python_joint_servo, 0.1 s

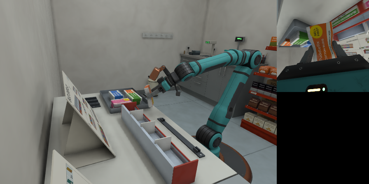R joints 17 -29 129 -42 43 57, 451 -230 130, 46 -63 -63, 80 60 -1, 62. Base. Camera 1144 365 455, -67 -67 -33, -72 70 3
arm.servo_j([0.305, -0.502, 2.250, -0.733, 0.755, 1.002])
arm.gripper.move(0.062)
base.move(0.000, 0.000, 0.000)

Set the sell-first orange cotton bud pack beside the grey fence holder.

arm.servo_j([0.145, -0.478, 2.302, -1.062, 0.895, 1.450])
